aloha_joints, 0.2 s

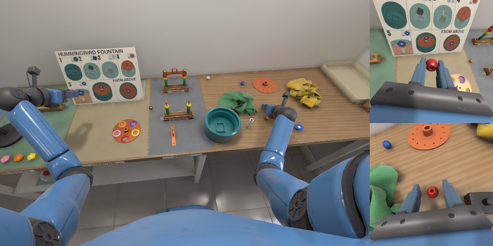R joints 37 23 76 20 -52 154, 639 -560 26, 74 -21 -64, -28 -96 0, 50. L joints 34 32 101 36 -94 146, 644 437 239, 74 -21 -64, -27 -96 0, 26. Torso joints 676. Base. Camera 101 -7 731, 56 -6 -83, -11 -99 0
[0.589, 0.558, 1.765, 0.622, -1.643, 2.551, 0.28, 0.644, 0.396, 1.318, 0.352, -0.903, 2.685, 0.54, 0.676, 0.000, 0.000, 0.000]

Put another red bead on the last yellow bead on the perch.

[0.589, 0.558, 1.765, 0.623, -1.644, 2.551, 0.00, 0.644, 0.396, 1.312, 0.353, -0.896, 2.682, 0.54, 0.677, 0.000, 0.000, 0.000]
